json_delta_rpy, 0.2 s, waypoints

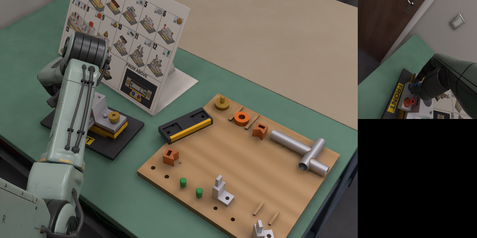R 593 248 108, 14 -1 -99, 30 95 3, 1, tips 20 42 149, 22 70 150, 8 54 76, -13 52 67. Base. Camera 15 -265 819, 64 25 -73, 36 -93 -1

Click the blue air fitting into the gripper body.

{"arm": {"position": {"x": 0.1, "y": 0.1, "z": -4.1}, "grip": 0.00, "thumb": {"thumb_x": 0.2, "thumb_y": 6.2, "thumb_z": -1.8}, "index": {"index_x": 1.0, "index_y": -7.1, "index_z": -2.1}, "middle": {"middle_x": 0.0, "middle_y": -0.3, "middle_z": 0.2}, "ring": {"ring_x": 0.0, "ring_y": -0.8, "ring_z": 0.6}}}
